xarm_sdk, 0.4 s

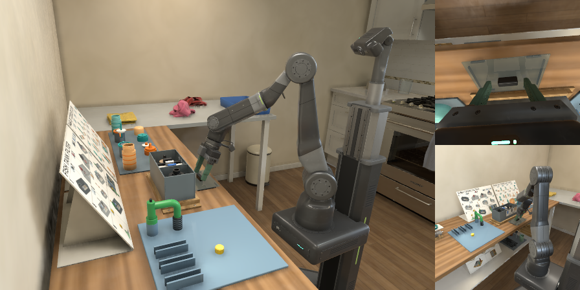R 421 -299 33, 39 -2 -92, 6 100 0, 70. Base. Camera 908 745 573, -45 -83 -34, -88 47 3
arm.set_servo_cartesian([420.7, -298.9, 33.5, 179.8, 23.3, 176.2])
arm.set_gripper_position(543)
base.move(0.0, 0.0, 0.0)

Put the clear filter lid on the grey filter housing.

arm.set_servo_cartesian([422.6, -298.2, 26.3, 179.8, 23.3, 176.3])
base.move(-0.1, 0.0, 0.0)
